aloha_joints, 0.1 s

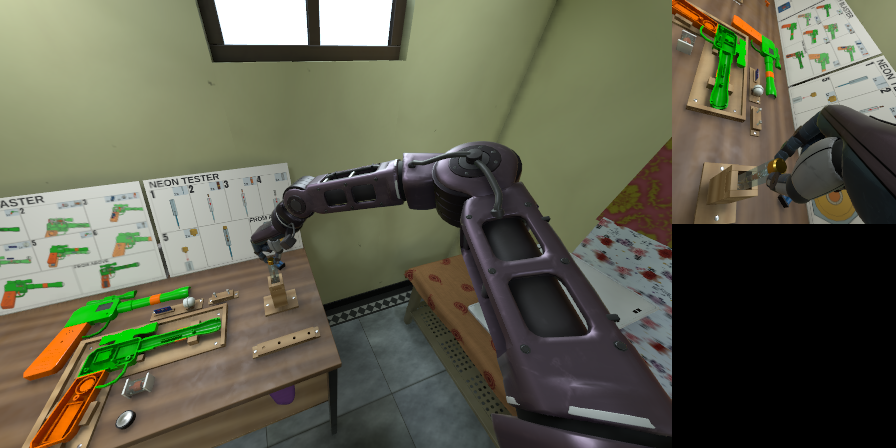R joints 110 17 -117 88 115 -35 -7, 526 74 173, 0 -1 -100, 39 92 -1, 3, tips 11 29 104, 14 52 105, 6 37 59, -8 34 52, -18 33 47. Torso joints 604. Base. Camera 137 -16 559, 79 -13 -61, -16 -99 0
[1.924, 0.293, -2.045, 1.530, 2.009, -0.607, -0.120, 0.03, 0.011, 0.029, 0.104, 0.014, 0.052, 0.105, 0.006, 0.037, 0.059, -0.008, 0.034, 0.052, -0.018, 0.033, 0.047, 0.604, 0.000, 0.000, 0.000]

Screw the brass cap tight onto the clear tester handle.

[2.168, 0.131, -2.372, 1.665, 1.781, -0.342, 0.630, 0.00, 0.014, 0.044, 0.099, 0.015, 0.037, 0.100, 0.006, 0.037, 0.056, -0.008, 0.034, 0.051, -0.017, 0.034, 0.046, 0.605, 0.000, 0.000, 0.000]
